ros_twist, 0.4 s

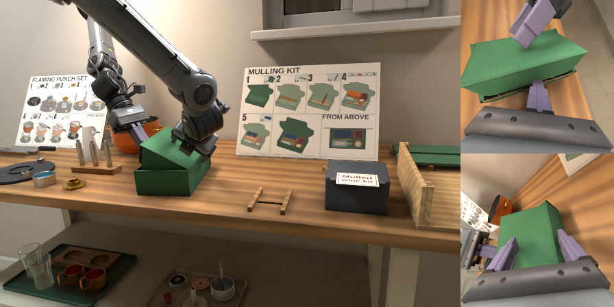R 469 -15 91, -4 86 -51, 74 -32 -60, 80. L 357 37 90, 39 -50 -78, -78 -62 0, 0. Base. Camera 371 -870 336, 22 93 -30, 97 -25 -6

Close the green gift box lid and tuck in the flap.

right_twist: {linear: {x: -0.001, y: 0.000, z: -0.003}, angular: {x: -0.01, y: -0.03, z: 0.01}}
right_gripper: {position: 0.080}
left_twist: {linear: {x: -0.002, y: -0.001, z: -0.005}, angular: {x: 0.07, y: 0.05, z: 0.02}}
left_gripper: {position: 0.003}
cmd_vel: {linear: {x: 0.000, y: 0.000}, angular: {z: 0.000}}
